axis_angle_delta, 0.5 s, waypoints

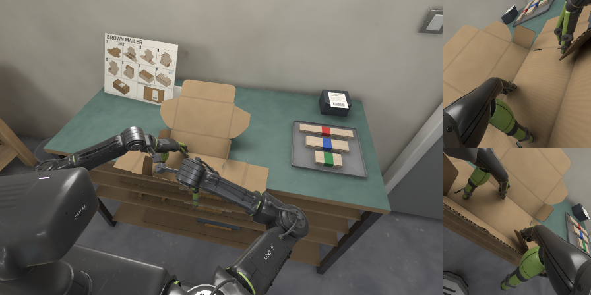R 418 -87 848, -13 -1 -99, 99 -3 -13, 96, tips 15 -12 123, 21 108 123, 4 106 126, -13 107 121, -28 104 102. L 540 66 816, 1 -1 -100, -81 59 -2, 96, tips 15 12 123, 22 -105 124, 4 -107 125, -13 -107 122, -28 -104 102. Base. Camera -10 -272 1564, 66 17 -73, 23 -97 -2

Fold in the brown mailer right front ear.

right position: 1.5 -0.7 1.5; rotation: 0.10 -0.99 0.07 1.0; thumb: 0.0 0.0 0.0; index: 0.0 -0.2 0.1; middle: 0.0 0.0 0.0; ring: 0.0 0.0 0.0; little: 0.0 0.0 0.0
left position: -0.3 0.2 -1.0; rotation: 0.45 0.89 0.06 2.5; thumb: 0.0 0.0 0.1; index: 0.0 0.0 0.0; middle: 0.0 0.7 0.2; ring: 0.0 0.0 0.0; little: 0.0 0.0 0.1
base: 0.0 0.0 0.0
